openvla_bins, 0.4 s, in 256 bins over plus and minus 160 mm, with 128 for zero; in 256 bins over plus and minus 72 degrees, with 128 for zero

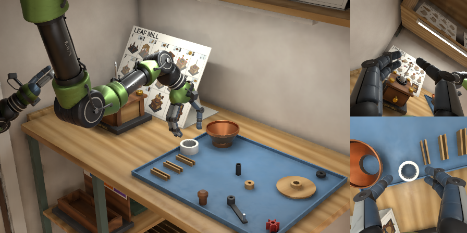R 42 38 1738, 17 96 20, -81 25 -53, 67, tips 0 -43 145, 12 41 147, -12 41 147. L -404 -151 1782, 55 -67 50, 59 -12 -80, 30, tips 0 24 145, 12 -23 146, -12 -23 146. Base. Camera 880, -3 -90 -44

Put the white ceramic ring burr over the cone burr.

128 132 130 128 128 128 136 128 128 128 128 128 128 128 128 128 128 128 128 128 128 128 60 128 128 128 128 128 128 128 128 128 128 128 128
